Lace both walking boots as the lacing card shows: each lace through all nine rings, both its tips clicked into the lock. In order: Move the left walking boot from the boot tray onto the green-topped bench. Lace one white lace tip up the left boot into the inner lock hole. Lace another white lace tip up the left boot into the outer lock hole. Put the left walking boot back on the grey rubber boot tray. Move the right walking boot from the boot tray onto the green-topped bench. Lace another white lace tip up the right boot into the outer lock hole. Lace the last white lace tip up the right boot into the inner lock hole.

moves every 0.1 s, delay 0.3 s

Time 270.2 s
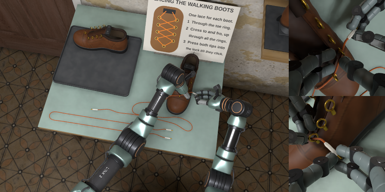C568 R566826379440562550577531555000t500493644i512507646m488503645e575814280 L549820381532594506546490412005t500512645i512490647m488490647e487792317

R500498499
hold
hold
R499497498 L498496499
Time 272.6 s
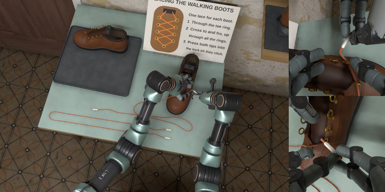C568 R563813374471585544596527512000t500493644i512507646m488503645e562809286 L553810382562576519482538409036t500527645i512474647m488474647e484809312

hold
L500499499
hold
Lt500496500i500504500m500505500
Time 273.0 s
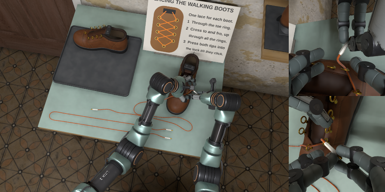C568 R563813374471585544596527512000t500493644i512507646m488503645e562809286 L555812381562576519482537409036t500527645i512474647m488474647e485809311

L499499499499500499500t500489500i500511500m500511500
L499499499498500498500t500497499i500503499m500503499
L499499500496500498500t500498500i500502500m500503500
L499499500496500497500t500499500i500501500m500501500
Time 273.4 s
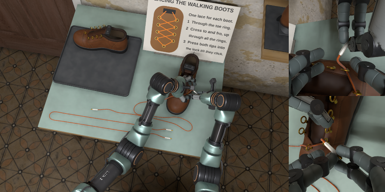C568 R563813374471585544596527512000t500493644i512507646m488503645e562809286 L555812381562576519482537409032t500525645i512476647m488477647e485809311

L499499500497500498500t500495499i500504499m500504499
Lt500498500i500503500m500503500
Lt500496500i500504500m500505500
Lt500497501i500503501
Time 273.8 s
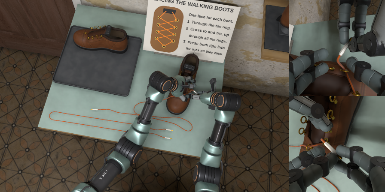C568 R563813374471585544596527512000t500493644i512507646m488503645e562809286 L555812381565575515483533407022t500520645i512481646m488481647e483808313

Lt500496500i500504500m500505500
Lt500496500i500505500m500505500
Lt500495500i500505500m500505500
Li500505500m500505500
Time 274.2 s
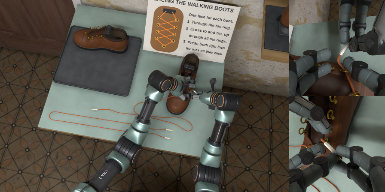C568 R563813374471585544596527512000t500493644i512507646m488503645e562809286 L555812381565575514483532407014t500516645i512485647m488486646e483808313

Lt500496500i500505500m500505500
Rt500504499i500493497 Lt500495500i500505500m500505500
Lt500495500i500505500m500505500
Rt500503499i500495498 Lt500495500i500505500m500505500
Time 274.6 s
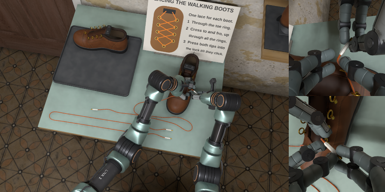C568 R563813374471585544596527512000t500493644i512507646m488503645e562809286 L555812381565575514483532407003t500511645i512490647m488492647e483808313

Rt500501499i500499499m500499500 Lt500495500i500506500m500505500
Rt500500499i500501500m500501500 Lt500494499i500506499
Rt500498499i500502500m500503500 Lt500495498i500505498m500503499
Rt500497500i500503500m500504500 Lt500491496i500508496m500507497
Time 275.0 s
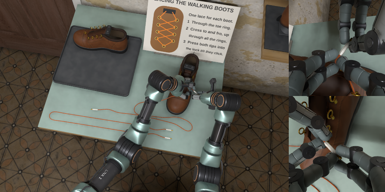C568 R563813374471585544596527512000t500492645i512507646m488503645e562809286 L555812381565575514483532407000t500507646i512494648m488497647e483808313

Rt500497500i500503500 Lt500489495i500510495m500508496
hold
Lt500493497i500507497m500504498
R500499498m500501500 Lt500494498m500503499
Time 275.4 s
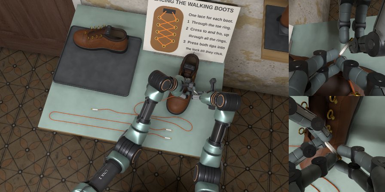C568 R563813374471585544596527512001t500490644i512510646m488506645e562809286 L555812381565575514483532407000t500506646i512495648m488500647e483808313

R501498497 L500499499500499500500
R504497495m500502500 L499498499499499499500t500494497
R507496493501499499500t500499501m500504501 L498495498496497497500
R509497491502497498500 L497492497493494495500t500495498i500506498
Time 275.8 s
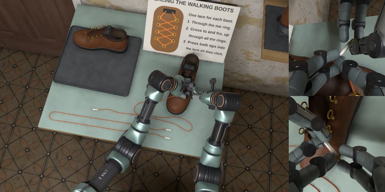C568 R563813374471585544596527512004t500488645i512511646m488507645e562810286 L555812381565575514483532407000t500505646i512495648m488500647e483808313

R510498492504493495500m500503501 L497488496489490492500
R511499494506489491500m500502501 L496486495485488490500
R510500496508486489500 L494485494483487489500
R509501497509485488500 L494484494483486489500
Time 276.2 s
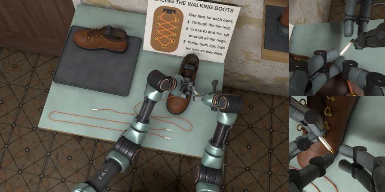C568 R566812371471585545596524516006t500487645i512512646m488510646e564811284 L555810381567573513491526404000t500505646i512495648m488500647e482809314

R509501497509486489500 L495484494483486488500
R508501497508488490500 L495484494483486488500
R505500498506492493500 L495483494484487488500
R503500499504495496500 L496479493485488487500
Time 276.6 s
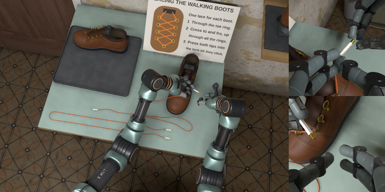C568 R570812370475584548594508533007t500487645i512512646m488512646e565813283 L553804379574566510510505401000t500505646i512496648m488500647e480810314

R501500499501498498500 L497471492489490486500
R500499499500499499500 L498462491494491484500
L499453490499493482500
L500448489502495480500
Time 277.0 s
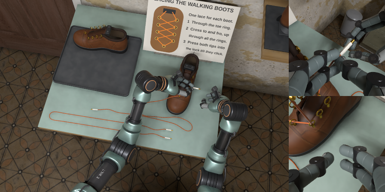C568 R573813369478582552589495545007t500487645i512512646m488512646e566816281 L551797377582556510527478406000t500505646i512496648m488500647e477814314

L501444489503496480500
L501443489503496480500
L501444489503495481500
L501444488503495482500
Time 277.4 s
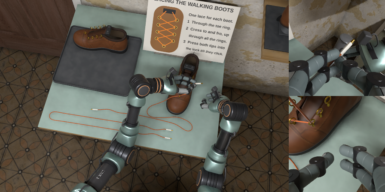C568 R573813369478582552588494546007t500487645i512512646m488512646e566816281 L551779374592535517530466411000t500505646i512496648m488500647e477816313

L501445488503496485500
L501446489502497488500
L501447490501497491500
L501447490500497494500
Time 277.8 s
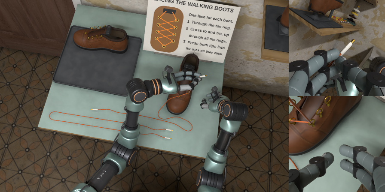C568 R573813369478582552588494546007t500487645i512512646m488512646e566816281 L552752369597506525525460412000t500505646i512495648m488500647e480813312

L501448490500497495500t500494497
L500446490500497495500i500507497m500504498
L500447490500497495500t500493497i500508497
L498449491500497494500t500492496i500508496m500505497
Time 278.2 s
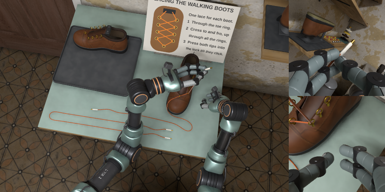C568 R573813369478582552588494546007t500487645i512512646m488512646e566816281 L552733366596496528524458412000t500505646i512495648m488500647e484806314

L492458499500496494500t500491496i500509496m500506497
L483469509500494494500
L470484524500492493500
L460498535500491492500t500491496
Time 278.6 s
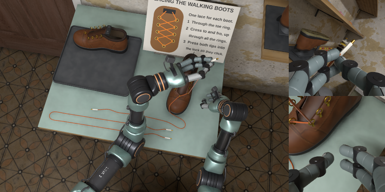C568 R573813369478582552588494546007t500487645i512512646m488512646e566816281 L552709362594488533524455414000t500505646i512496648m488500646e486789318

L454506542500490491500
L452509542500490492500
L451513538500491494500
L450520532500494495500
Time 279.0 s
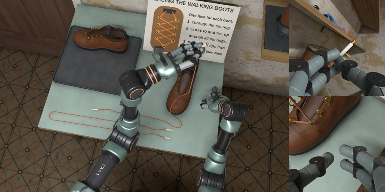C568 R573813369478582552588494546007t500487645i512512646m488512646e566816281 L539704375588479543529452417000t500504646i512496648m488500646e476791325

L450528524500497497500
L449534519500498500500
L450537515501500502500t500492497m500505498
L453541513501501503500
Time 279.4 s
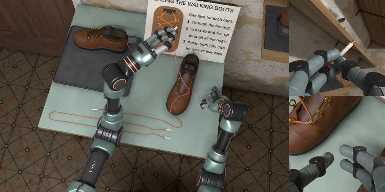C568 R573813369478582552588494546007t500487645i512512646m488512646e566816281 L522709390581473552534449421000t500504646i512496648m488500646e463797329

L461546510501502503500t500494497i500507497m500504498
L469552507501503505500t500495498i500506498m500503499
L479557505500504507500
L486562504500504508500
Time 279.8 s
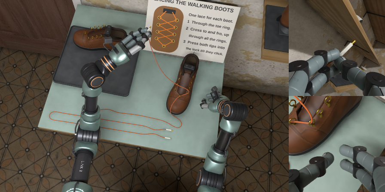C568 R573813369478582552588494546007t500487645i512512646m488512646e566816281 L500728399581474552535450421000t500504646i512496648m488500647e434811328

L491563502500505509500
R500499499 L495563502500506510500i500506497
R497499502499501501500 L504559501499507511500
R493498506497502502500 L515557501498509513500
